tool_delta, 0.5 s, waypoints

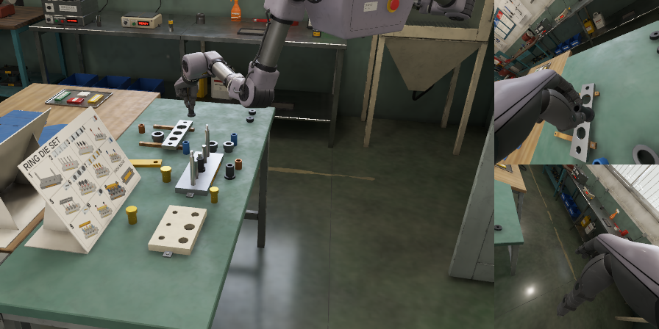R 467 493 2094, 0 100 0, -52 0 85, 96, tips 15 -12 123, 26 105 124, 5 106 125, -16 106 122, -40 102 103. L -209 705 1758, 0 100 0, 41 0 -91, 13, tips 15 -32 124, 22 -61 125, 5 -59 125, -12 -42 56, -28 -39 51. Base. Camera 869, 1 48 88, 100 -2 0

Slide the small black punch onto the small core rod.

R500500500500500500500 L501500500500500500487t503474490i499513495m500515492r500499500l500499499 B451476651
